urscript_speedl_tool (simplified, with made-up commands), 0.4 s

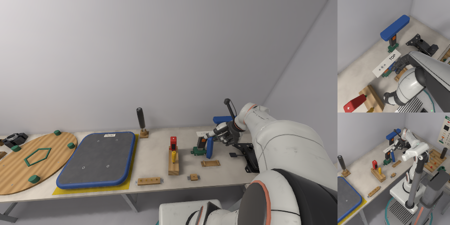R 253 534 442, -63 76 13, 73 53 43, 82, tips 21 15 177, 34 118 178, 9 118 178, -14 57 94, -30 55 85. Base. Camera 1566, 0 62 79, 100 0 0

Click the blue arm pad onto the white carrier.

speedl(in_tool([-0.079, 0.098, -0.040, 0.13, 0.40, -0.37]), a=5)
rq_move(101)
set_thumb([0.000, 0.000, 0.000])
set_index([0.000, 0.000, 0.000])
set_middle([0.000, 0.000, 0.000])
set_ring([0.000, 0.000, 0.000])
set_little([0.000, 0.000, 0.000])
set_base([0.000, 0.000, 0.000])
